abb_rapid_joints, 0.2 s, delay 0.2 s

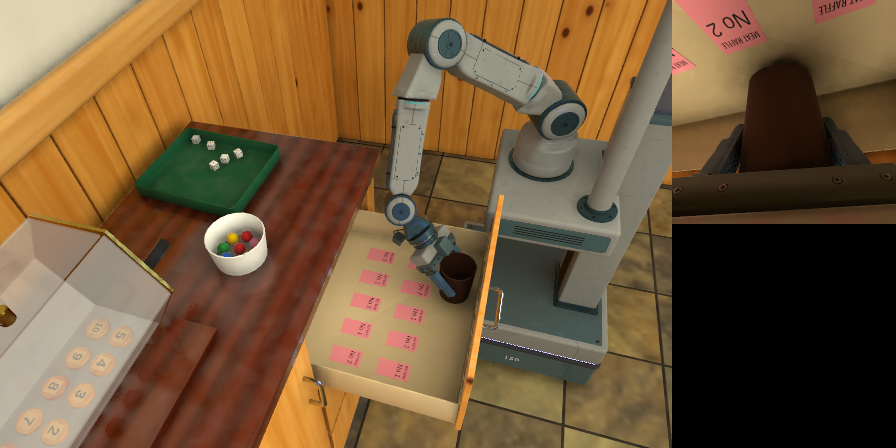R joints -25 50 31 113 24 45 -135, 207 392 63, -68 19 -71, -26 -96 0, 78. Torso joints 358. Camera 174 1133 1034, 27 -63 -73, -94 -32 -8
MoveAbsJ [-24.9,49.5,31.0,113.4,24.3,44.5,-135.0], vmax, fine, tool0;
g_MoveTo 78.0;
Set_torso [357.8];

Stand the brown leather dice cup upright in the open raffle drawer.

MoveAbsJ [-25.1,50.6,30.8,113.1,23.7,44.1,-135.4], vmax, fine, tool0;
g_MoveTo 68.2;
